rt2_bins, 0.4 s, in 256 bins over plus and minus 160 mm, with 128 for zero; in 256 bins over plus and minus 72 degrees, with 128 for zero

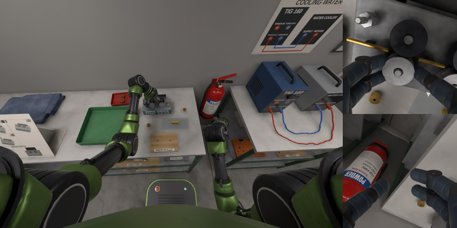R 462 -256 978, 45 -4 -89, -50 82 -29, 27, tips 0 -23 145, 12 22 147, -12 22 146. L 650 140 934, -1 6 -100, 23 -97 -6, 31, tips 0 24 144, 12 -24 146, -12 -24 146. Base. Head 0 57. Camera 103 0 1661, 54 0 -84, 0 -100 0

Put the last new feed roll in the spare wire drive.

0 140 162 124 122 139 146 202 128 127 129 128 129 128 128 129 129 128 128 138 128 128 128 175 128 141 131 128 115 131 128 116 130 128 128 128 128 128
